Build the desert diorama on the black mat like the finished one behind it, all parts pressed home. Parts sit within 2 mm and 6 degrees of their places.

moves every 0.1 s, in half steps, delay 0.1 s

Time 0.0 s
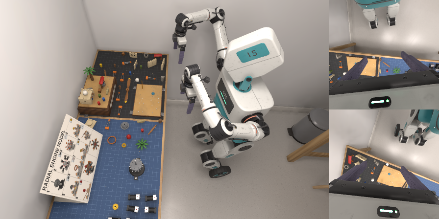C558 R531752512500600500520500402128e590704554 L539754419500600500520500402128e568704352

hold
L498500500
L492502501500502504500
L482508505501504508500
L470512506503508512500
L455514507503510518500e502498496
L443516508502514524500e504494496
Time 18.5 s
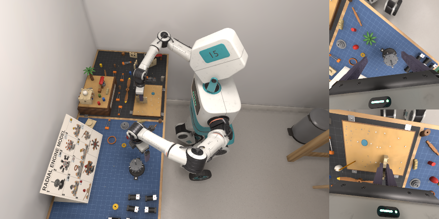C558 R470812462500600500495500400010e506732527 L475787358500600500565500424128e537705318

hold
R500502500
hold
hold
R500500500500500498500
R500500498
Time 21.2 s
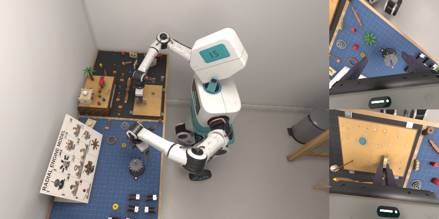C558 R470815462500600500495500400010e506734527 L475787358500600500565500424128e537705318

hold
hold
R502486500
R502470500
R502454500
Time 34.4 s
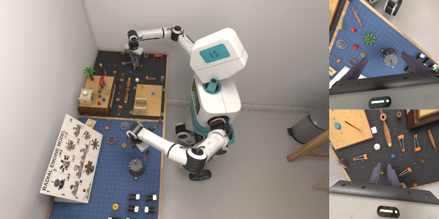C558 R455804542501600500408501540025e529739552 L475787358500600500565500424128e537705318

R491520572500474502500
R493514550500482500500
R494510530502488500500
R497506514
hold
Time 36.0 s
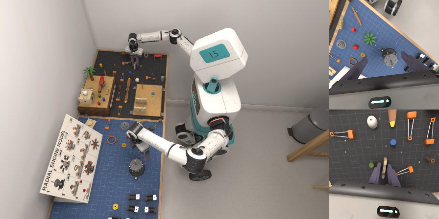C558 R453823554500600500403500525025e527745551 L475787358500600500565500424128e537705318

hold
hold
R500500500
hold
R500498500
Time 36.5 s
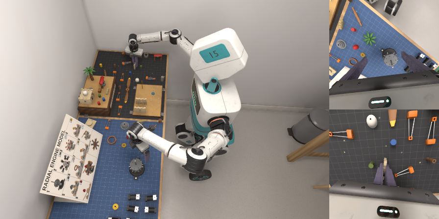C558 R453824554500600500403500525007e527745551 L475787358500600500565500424128e537705318

R500482500
R500464498
R503450486500502500500
R506442468500504500500
R512440445500506500500
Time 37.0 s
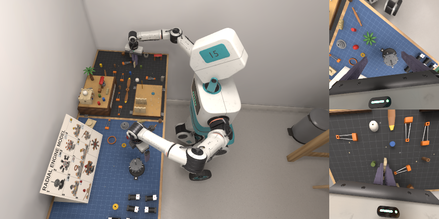C558 R454814551500600500404500526007e529742552 L475787358500600500565500424128e537705318

R517444425500506500500
R520448409500508500500e508478503
R521450397498510498500
R523454393498512498500
R523458393498512498500
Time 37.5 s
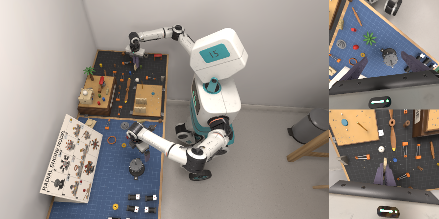C558 R459800526500600501406499534007e530737552 L475787358500600500565500424128e537705318

R523462393498510500500
R523466393498510500500
R523472393498510498500e470478474
R523480393498510498500e464476467
R523490393500512500500e464478465
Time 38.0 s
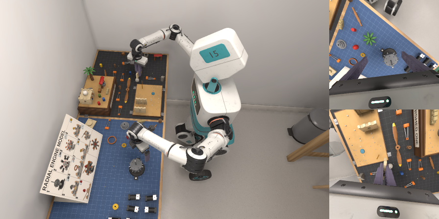C558 R465792500500600500409500542007e524733548 L475787358500600500565500424128e537705318

R523498393500512500500
R523508393498510500500
R521516395498510500500
R521524397498510500500
R521526401498510500500
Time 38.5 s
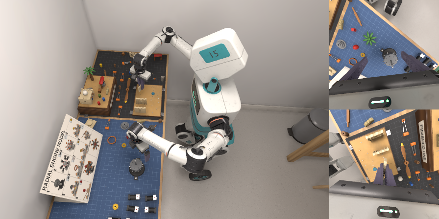C558 R472793471500600501414500551007e513729536 L475787358500600500565500424128e537705318

R518528417498508500500
R514528437498508500500
R509528459
R506524474500502500500
R501518490e496500494
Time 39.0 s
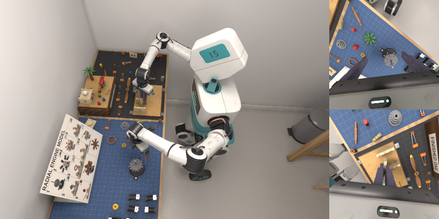C558 R476801453500600500418500557007e504731522 L475787358500600500565500424128e537705318

R500512498
R500506500
hold
hold
hold
R500506500
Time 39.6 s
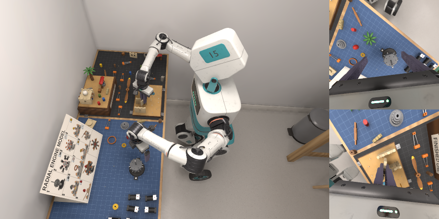C558 R476803452500600500418500557007e503731522 L475787358500600500565500424128e537705318

R500512500498500500500
R500514500498498500500
R500512500500494500500
R506508500500478500500
R508504499500462500500
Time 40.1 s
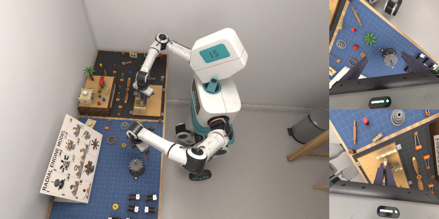C558 R476806453500600500414500551007e503733523 L475787358500600500565500424128e537705318

R506500500500454500500
R502500500500452500500
R500500500500452500500
R500500500500456500500
R500504500500472500500
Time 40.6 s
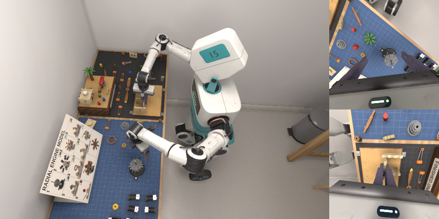C558 R477806452500600499401500513007e503734523 L475787358500600500565500424128e537705318

R500510502
R500514502
R500520502
R500526504
R500528504
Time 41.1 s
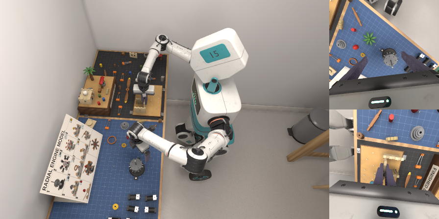C558 R477808452500600499400500505007e503735523 L475787358500600500565500424128e537705318

hold
hold
hold
R502520506
R502526506
R502530506
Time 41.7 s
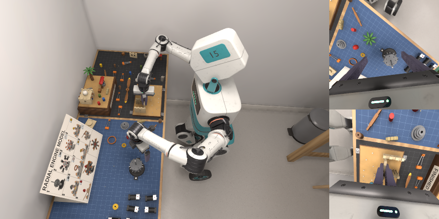C558 R477809452500600499400500505007e503736523 L475787358500600500565500424128e537705318

R500528506
hold
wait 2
R501516508
R501518510
R501528512e502504504
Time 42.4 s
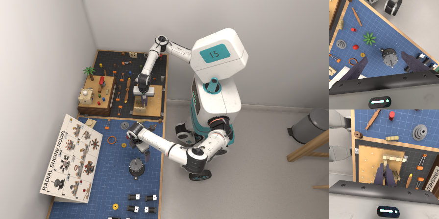C558 R477811452500600499400500505007e503737523 L475787358500600500565500424128e537705318

R501538512
R501542510
R501542508
R501542508
R501542510
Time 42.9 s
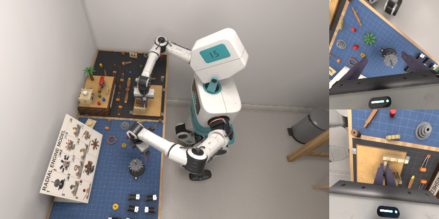C558 R477817452500600499400500504007e503738523 L475787358500600500565500424128e537705318

R501540510
R501540508
R501534508
R501532508
R502520506
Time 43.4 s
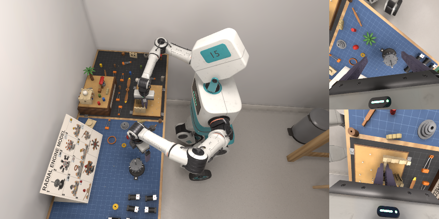C558 R477820452500600500400500505007e502740522 L475787358500600500565500424128e537705318

R502510504
R502508502
hold
hold
hold
R500514502
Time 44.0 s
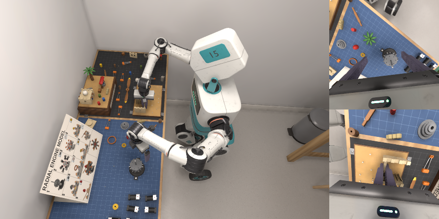C558 R477820452500600500400500505007e502740522 L475787358500600500565500424128e537705318

R500522502
R500532502
R502542502
R502544504
R502540504
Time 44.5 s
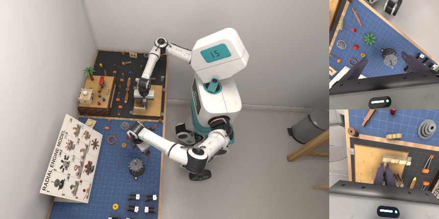C558 R477820452500600500400500505007e502740522 L475787358500600500565500424128e537704318

R502526504
R502512504
R502508502
hold
hold
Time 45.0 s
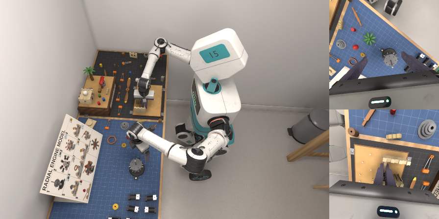C558 R477820452500600500400500505007e502740522 L475787358500600500565500424128e537705318

hold
R500500500500500500500
hold
hold
hold
R500500500500500500511
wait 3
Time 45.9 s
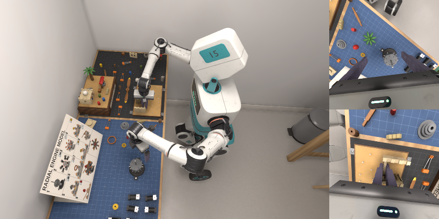C558 R477820452500600500400500504018e502740522 L475787358500600500565500424128e537705318

hold
R500488502
R502472502
R502454502
R500444500
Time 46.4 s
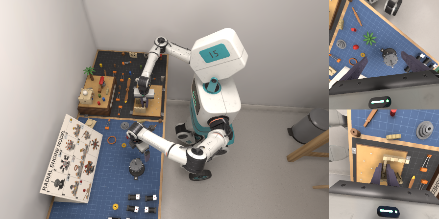C558 R477816453500600500400500504018e503739523 L475787358500600500565500424128e537705318

R500452500
R500472500
R500486500
hold
hold
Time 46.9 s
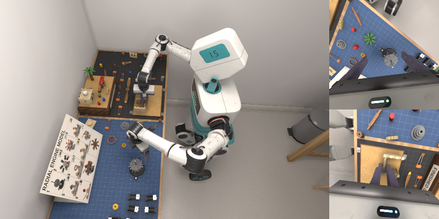C558 R477807452500600500400500504018e503735523 L475787358500600500565500424128e537705318

R500502500502502500482
hold
R500500500500500500500
hold
hold
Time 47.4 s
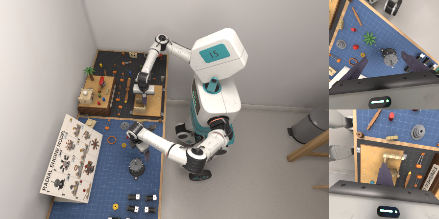C558 R477807453500600500400500505000e503735523 L475787358500600500565500424128e537705318

R500504500
R500510500
R500516500
R500520500
R500524500
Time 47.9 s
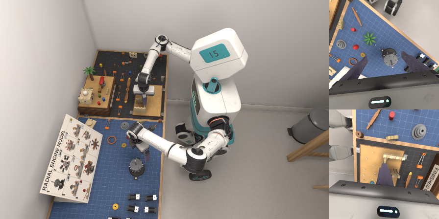C558 R477809453500600500400500505000e503735523 L475787358500600500565500424128e537705318

R500534500
R500536500
hold
R500522500
R500506500
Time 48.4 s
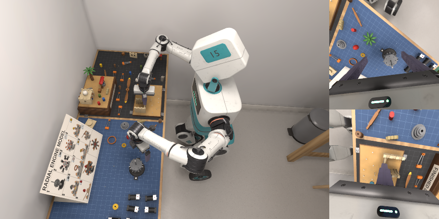C558 R477809453499600500400499505000e503736523 L475787358500600500565500424128e537705318

R500496500
R500492500
R500490500
hold
hold
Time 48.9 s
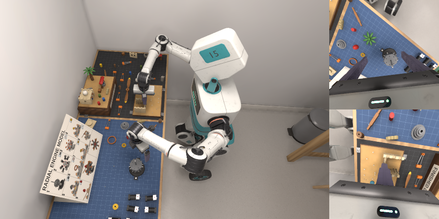C558 R477807452500600500400500505000e503735523 L475787358500600500565500424128e537705318

hold
R500504500
R500510500
R500514500
R500516498
R500520498
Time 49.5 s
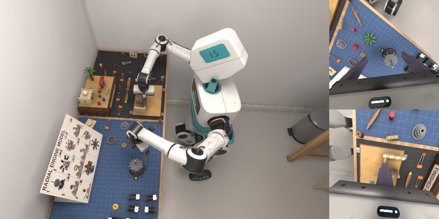C558 R477809453500600500400500505000e503736523 L475787358500600500565500424128e537705318

R500528498
R500536500
R500542500
R500544500
R500540500
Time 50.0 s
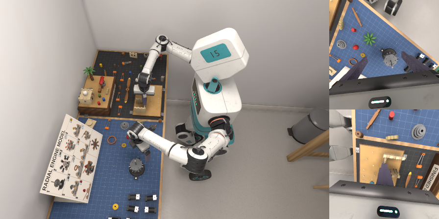C558 R477809453499600500400499505000e503736523 L475787358500600500565500424128e537704318

R500522500
R500504500e500494498
R500496498
R500490498
hold
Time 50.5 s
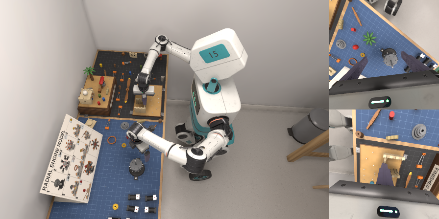C558 R477808452500600500400500505000e503735523 L475788358500600500565500424128e537705318

hold
hold
hold
R500498500
R500492500
R500484502
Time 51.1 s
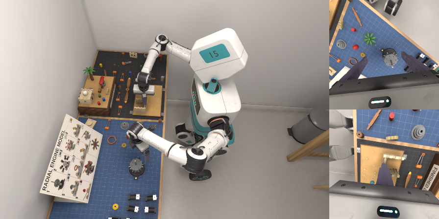C558 R477807452500600500400500505000e503735523 L475787358500600500565500424128e537705318

R499476516
R500472534502500500540
R498470558502500500540
R499468578504500500540
R499468598504500498540
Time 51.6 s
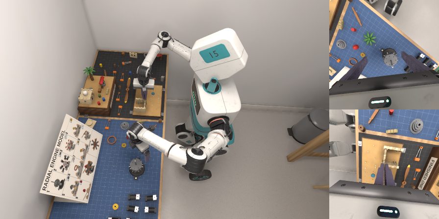C558 R477800462500600501400500505015e507732528 L475787358500600500565500424128e537705318

R498470608506500498529
R496474614506500498500e556498560
R496480614506500498500e556500554
R498488614506500500500e559504550
R498498612508500501500
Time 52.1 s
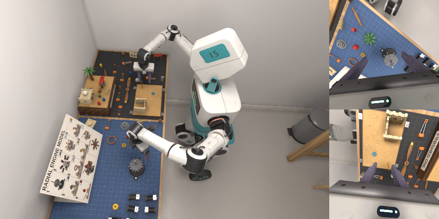C558 R476793495500600505400500505055e525732548 L475788358500600500565500424128e537705318

R498510612508500499500
R496518612506500498500
R496524614506500500500
R498528614506500500500
R498532612506500500500
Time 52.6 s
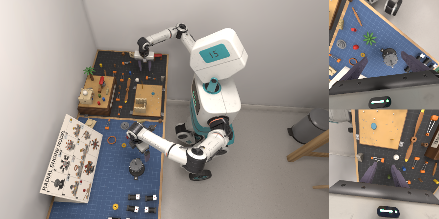C558 R475798526501599511400500505055e539738557 L475787358500600500565500424128e537705318

R496534612508500501500
R496534612508500501500
R496534612506500500500
R496532614506502500500
R496530612506500500500
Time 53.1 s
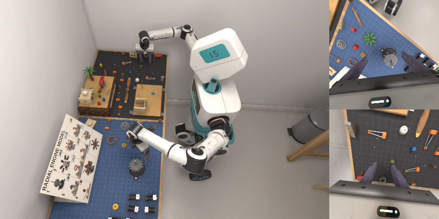C558 R474807556501599515400500505055e547743561 L475787358500600500565500424128e537705318

R496526610506500500500
R497524604506500500500e502500498
R498520588506500500500e498496498
R497516568506500500500
R497512544
